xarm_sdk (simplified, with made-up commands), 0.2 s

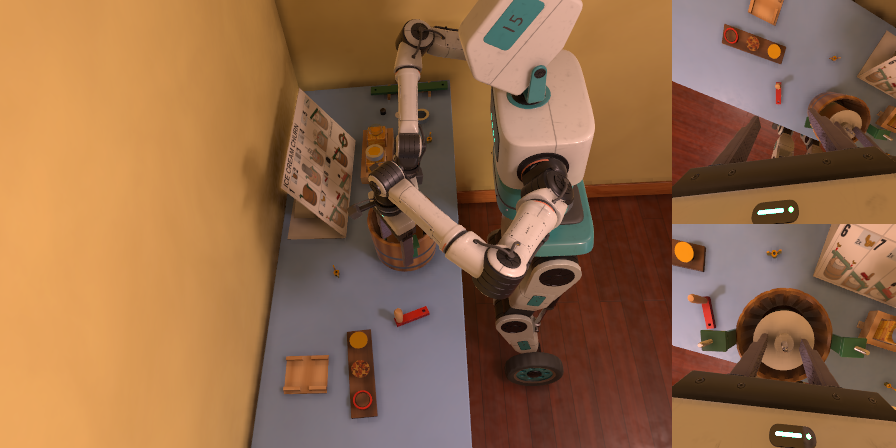R 399 76 189, 14 2 -99, 15 -99 0, 60. L 400 300 336, 0 0 -100, 54 -84 0, 90. Base. Camera 291 1143 1590, 17 -58 -79, -98 -6 -16
right.set_servo_cartesian([399.2, 75.5, 188.7, 179.9, -8.3, 8.8])
right.set_gripper_position(396)
left.set_servo_cartesian([399.6, 300.4, 336.3, 179.9, 0.1, 32.4])
left.set_gripper_position(598)
base.move(0.0, 0.0, 0.0)

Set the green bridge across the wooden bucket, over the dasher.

right.set_servo_cartesian([399.5, 75.6, 188.7, 179.9, -8.3, 8.8])
